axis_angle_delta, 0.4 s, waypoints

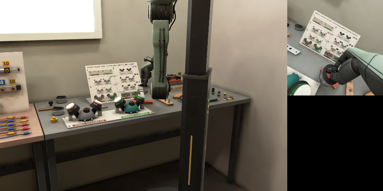R 283 -356 156, 13 12 -98, 70 -72 1, 0, tips 20 42 149, 22 68 150, 8 54 76, -14 52 68. Base. Camera -262 1323 568, 30 -91 -27, -95 -31 0

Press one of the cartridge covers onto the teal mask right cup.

position: 0.0 -0.1 0.0; rotation: -0.73 0.67 0.16 0.6; gripper: 0.0; thumb: 0.1 0.8 -0.2; index: 0.0 -0.8 -0.2; middle: 0.0 -0.1 0.1; ring: 0.0 -0.1 0.1
base: -1.1 0.0 3.4
